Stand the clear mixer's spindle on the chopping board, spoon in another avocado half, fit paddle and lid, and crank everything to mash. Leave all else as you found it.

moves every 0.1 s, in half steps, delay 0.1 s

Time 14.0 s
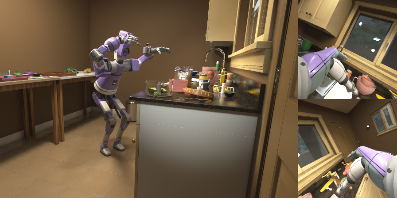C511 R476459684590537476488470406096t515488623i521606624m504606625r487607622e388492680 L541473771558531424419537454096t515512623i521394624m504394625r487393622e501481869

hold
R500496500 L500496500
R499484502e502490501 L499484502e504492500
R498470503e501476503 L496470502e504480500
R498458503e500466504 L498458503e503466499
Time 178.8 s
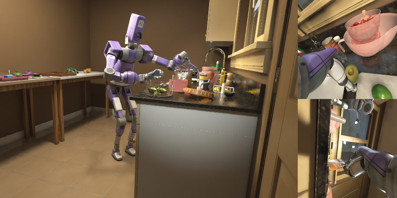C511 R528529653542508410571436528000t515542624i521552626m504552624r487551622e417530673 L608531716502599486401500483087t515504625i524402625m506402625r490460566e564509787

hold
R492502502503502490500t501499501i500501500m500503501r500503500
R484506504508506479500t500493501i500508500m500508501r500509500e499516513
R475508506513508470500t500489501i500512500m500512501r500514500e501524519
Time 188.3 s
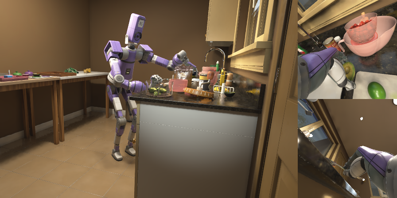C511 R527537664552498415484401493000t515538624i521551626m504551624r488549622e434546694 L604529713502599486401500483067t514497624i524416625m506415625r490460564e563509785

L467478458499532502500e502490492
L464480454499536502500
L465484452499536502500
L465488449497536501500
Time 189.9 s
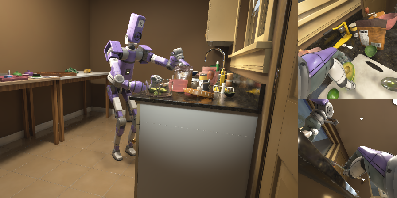C511 R527537664552498415484402493000t515538624i521551626m504551624r488549622e434546694 L574524674487599489432499573067t514497624i524416625m506415625r490460564e560506767

L457506470499530502500
L453506473497530501500
L456508477498528499500
L461508480500524500500
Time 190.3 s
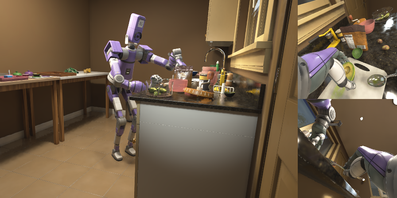C511 R527537664552498415484402493000t515538624i521551626m504551624r488549622e434546694 L565525668485599491449500586067t514497624i524416625m506415625r490460564e557507763

L470506485499520502500
L482502492499512502500
hold
hold
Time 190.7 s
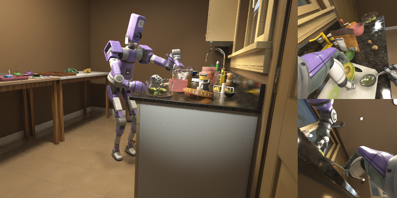C511 R527537664552498415484402493000t515538624i521551626m504551624r488549622e434546694 L559526666484598493460500592067t514497624i524416625m506415625r490460564e556508761

hold
R501500498498500496500 L488498505498496499500
R501502498495500493500 L474498508498494496500
R502504501492498490500 L463498511498492496500
R502504501492498490500 L460498514498490496500
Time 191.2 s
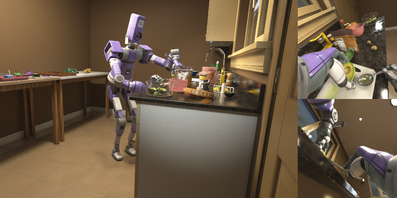C511 R527537663552495415482402494000t515538624i521551626m504551624r488549622e435546694 L557526666485599492458501591067t514497624i524416625m506415625r490460564e556509761

R503502499494500490500 L457498514498490496500
R503502499496500491500 L460500514498490496500
L463500511498492496500
R500500500498500499500 L469506510499492497500
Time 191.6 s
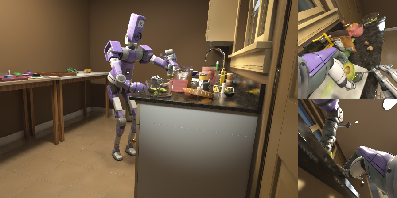C511 R528537663552488416475403499000t515538624i521551626m504551624r488549622e438546696 L549526669489599488451505587067t514497624i524416625m506415625r490460564e556512763

L481510505
L492514502
L500514500
L500512500e503500506
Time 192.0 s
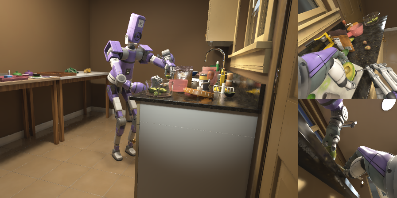C511 R528537663552487416475403500000t515538624i521551626m504551624r488549622e438546696 L544528670490599488448506585067t514497624i524416625m506415625r490460564e555514763

L500508500
Rt500511496i499495498m501500500 L500506500
hold
hold
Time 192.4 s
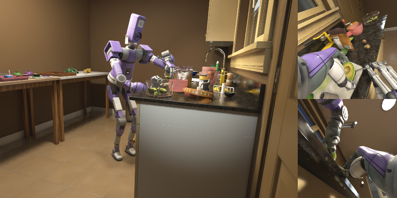C511 R528537663552487416475403500000t515538624i521551626m504551625r487550622e438546696 L544530670490599488448506586067t514497624i524416625m506415625r490460564e555514764

hold
L500502500i499501500
L500504500t501498500i499498500m500499500r500500501
L500504500t501500500i500494500m500495500r500500502
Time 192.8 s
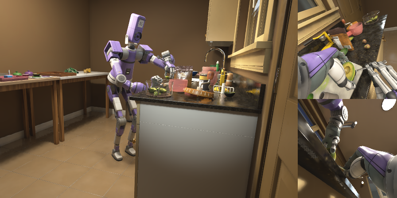C511 R528537663552487416475403500000t515538624i521551626m505552625r487550623e438546696 L544530670490599488448506586067t514497624i524416625m506415625r490460564e555514764

Rt501512496i500495498r501496498 L500504500t500501500i500493500m500494500
Lm500495500
Lm500498500
hold
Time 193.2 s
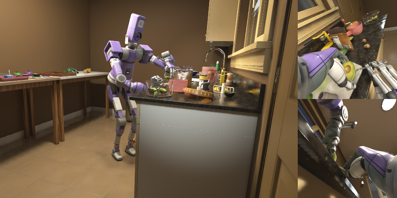C511 R528538663552487416475403500000t515538624i521551626m505552625r487550623e438546696 L544531670490599488449505586074t515498624i524409626m506409625r490460566e555515764

hold
Rt502512497
hold
hold
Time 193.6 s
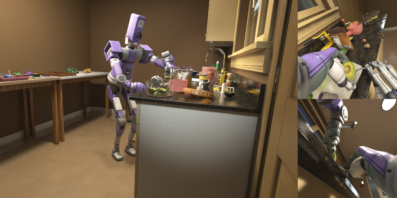C511 R528537663552487416475403500000t515538624i521551626m505552625r487550623e438546696 L544531670490599488448505586075t515498624i524409626m507408625r490460566e555515764

Lt500505500i500495500m500495500
Lt500506500i500493500m500493500
hold
hold
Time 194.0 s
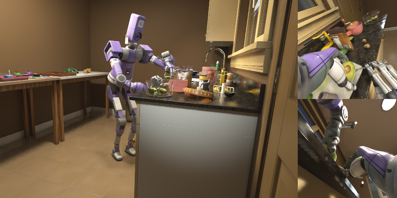C511 R528537663552487416475403500000t515538625i521551626m505552625r488550623e438546696 L544531670490599488448505586083t515502624i524404626m507404625r490460566e555515764

hold
hold
hold
hold
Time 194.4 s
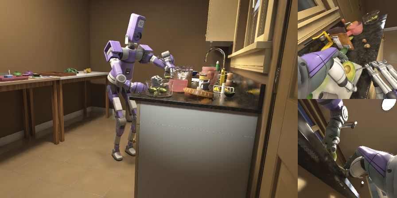C511 R528537663552487416475403500000t515538625i521551626m505552625r488550623e438546696 L544531670490599488448505586088t515504624i524402625m507402625r490460566e555515764

L500484500
L501468503
L501452505499500502500
L504444509498498503500
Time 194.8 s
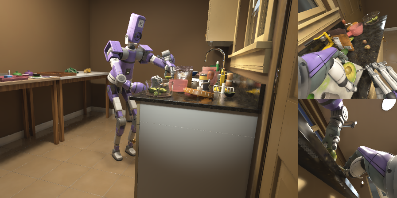C511 R528537663552487416475403500000t515538625i521551626m505552625r488550623e438546696 L544528670490599488448506586088t515504624i524402625m507402625r490460566e555513763

L509442524494494506500
R498498499 L517442542492490509500t500496500i500502500m500503500
R494492499 L527444564490486513500t500490500i500508500m500509500
R489484498 L532446576488482516500t500487500i500511500m500512500
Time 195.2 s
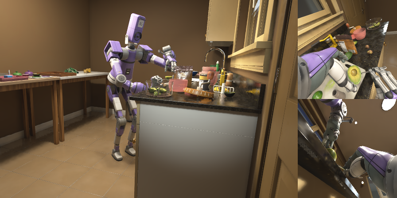C511 R528537663552487416475403500000t515538625i521551626m505552625r488550623e438546696 L546516675487598484445506583087t515504624i524402626m507402625r490460566e558510766

R487480499 L536446586486480520500t500487500i500511500m500512500
R485478498 L536446586485480521500t500487500i500511500m500512500e523488583
R488476497501498498500 L534448585486480520500t500495500i500511500m500510500e519486583
R490472497 L533446586486480520500t500497500i500504500m500505500
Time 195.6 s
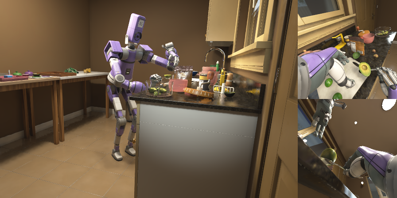C511 R525534663552487416475403499000t515538625i521551626m505552625r488550623e434545693 L553504691477593471433507574057t515488624i524415626m507417625r490460566e563508781

R494466499 L533446586485480521500t500497500i500505500m500503500
R496462500500500500500 L534448585486480520500t500501500i500501500m500501500
R497458501 L533452579487482518500t500499500i500502500r500500499
R496456502 L529456570488484516500t500499500i500501500m500501500r500500501
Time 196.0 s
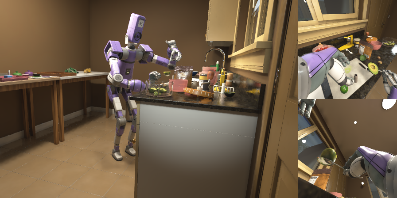C511 R524527663553487416475403499000t515538625i521551626m505552625r488550623e431544691 L560493709470585457422504563047t515484624i524423626m506423625r490460566e565506798

R497458501 L521466552492488514500i500502500r500500499
R500458500e498488483 L515478534495492509500t500498500m500501500
R506458497 L508490518i500501500r500500501
R512460495 Lr500500501
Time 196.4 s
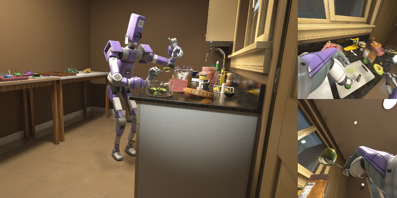C511 R523518663553488416475403499000t515538625i521551626m505552625r488550623e430542688 L564485720466579449417500555045t515484624i524424626m506424625r490460565e564503809

R517464494 Li500499500
R522468494
R520476493
R515482495
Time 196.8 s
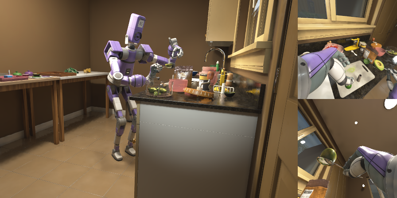C511 R527511662553487416475403499000t515538625i521551626m505552625r488550623e433540686 L564485721466579449416500555044t515483624i524424626m506424625r490460566e564503810

R508492498m499499500r501495497
hold
hold
Rr500497498
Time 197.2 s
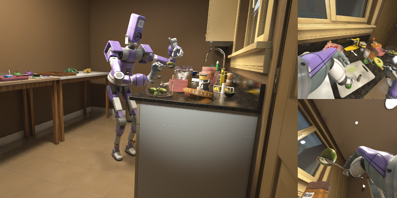C511 R529509661553487416475403499000t515538625i521551626m504552625r488549622e435539686 L564485721466579449416500555044t515483624i524424626m506424625r490460566e564503810

hold
B500499500
B501496501
B503494502
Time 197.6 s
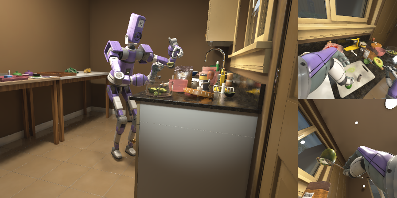C511 R529509661553487416475403499000t515538625i521551626m504552625r487550622e435539686 L564485721466579449416500555044t515483624i524424626m506424625r490460566e564503810

B504492502
B505489502
B506487503
B508485504
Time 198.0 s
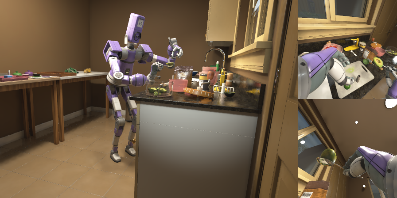C511 R528509658553487416475403499000t515538625i521551626m504552625r487550622e434539683 L563485718467579449416500554044t515483624i524424626m506424625r490460566e562503808

B509483504
R501500498 L501500498 B509480505
B510478505
B511476506
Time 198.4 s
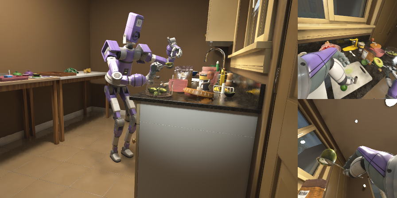C511 R526509653554487417475403498000t515538625i521551626m504552625r487550622e432539676 L561485713467579448416500554044t515483624i524424626m506424625r490460566e558503802

B513474506
B514472507
B514470507
B515469507
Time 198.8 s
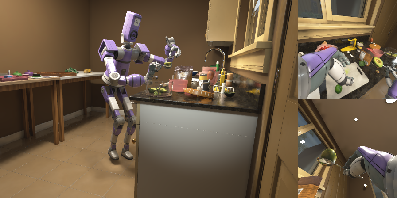C511 R522509643556487418475403498000t515538625i521551626m504552625r487550622e428539665 L556485704468579447415500552044t515483624i524423626m506424625r490460566e552503793

B516467508
B517466508
B517465508
B517463509
